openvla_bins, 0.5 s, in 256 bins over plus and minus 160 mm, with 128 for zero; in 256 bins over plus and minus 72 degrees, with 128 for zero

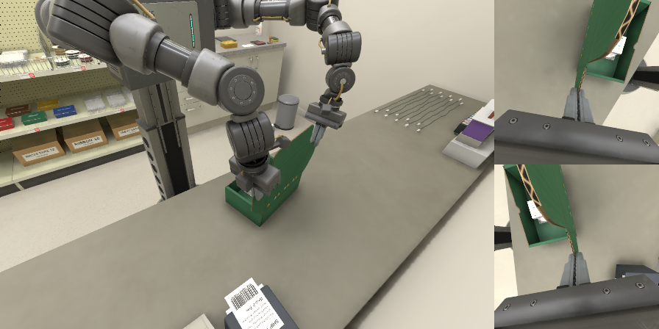R 26 75 566, 10 62 78, 75 46 -47, 2. L 230 -76 751, -19 84 52, -77 -45 45, 2. Camera 630, 4 -75 -66

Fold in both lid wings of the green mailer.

119 118 138 126 160 157 0 112 122 133 130 96 99 0
